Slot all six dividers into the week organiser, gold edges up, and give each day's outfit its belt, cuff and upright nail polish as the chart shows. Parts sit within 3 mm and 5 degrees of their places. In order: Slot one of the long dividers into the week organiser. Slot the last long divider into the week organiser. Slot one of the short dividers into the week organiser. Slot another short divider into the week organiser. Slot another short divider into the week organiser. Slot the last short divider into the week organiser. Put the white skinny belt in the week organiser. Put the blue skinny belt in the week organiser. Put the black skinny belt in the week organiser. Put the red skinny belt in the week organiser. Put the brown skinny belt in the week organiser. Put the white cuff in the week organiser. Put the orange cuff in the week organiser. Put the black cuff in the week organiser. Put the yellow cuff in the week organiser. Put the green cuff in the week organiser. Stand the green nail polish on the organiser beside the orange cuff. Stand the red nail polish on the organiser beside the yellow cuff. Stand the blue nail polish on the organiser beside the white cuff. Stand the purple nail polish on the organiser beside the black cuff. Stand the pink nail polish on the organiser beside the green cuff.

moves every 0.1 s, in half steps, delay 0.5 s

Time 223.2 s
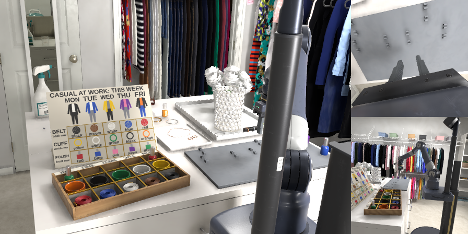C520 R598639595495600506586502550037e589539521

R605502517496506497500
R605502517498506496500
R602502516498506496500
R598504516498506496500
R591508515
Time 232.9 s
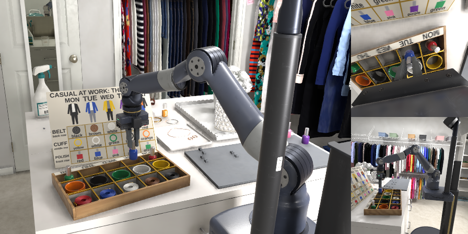C520 R464645563501600500585499553016e524555514

R504514498
R502506499
hold
hold
R502500499500500500518
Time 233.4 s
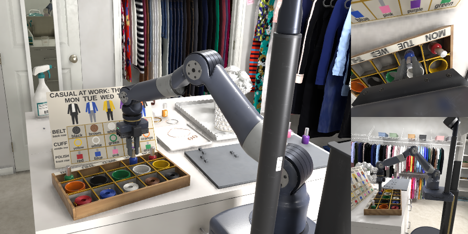C520 R464653563500600500585500553016e523558515

hold
hold
hold
hold
hold
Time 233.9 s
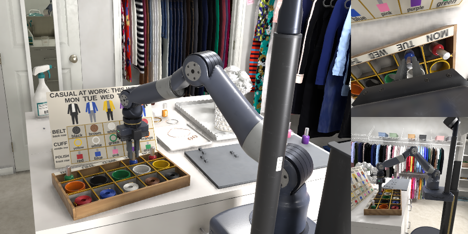C520 R464655563500600500585500553022e522558516

R504478498
R504454500
R504436500
R507432501500502500500
R529442511500506500500
R559458521502510499500
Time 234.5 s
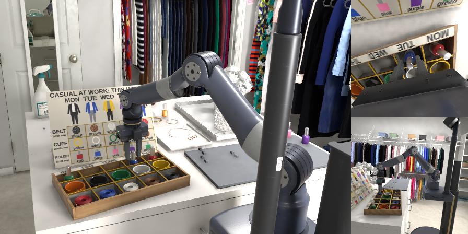C520 R464654563500600500585500553034e522558515

R584476529504512498500
R598488534505514497500
R602496538504516498500
R605498539504516500500
R604500538506514499500
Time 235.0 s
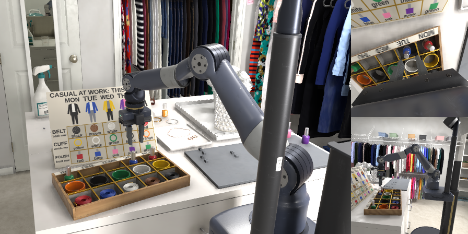C520 R473638567501600501587499548034e529550513

R606500537505514497500
R605500539505514497500
R605500539504516498500
R606498539504516500500
R604500538506514499500
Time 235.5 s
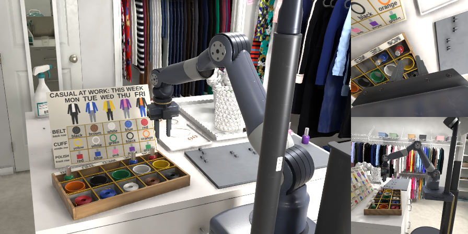C520 R497638576502600505593497537034e543542514

R604498538505514497500
R604500538505516497500
R604500538506516499500
R601500537506514499500
R604500538504514500500
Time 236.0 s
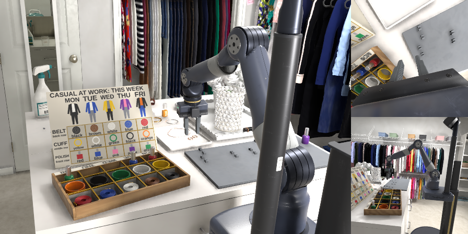C520 R525638587503600509597495523034e556538516

R602500538504516500503
R602500538506516499500
R604500538506514499500
R604500538506514499500
R604500538506516499500
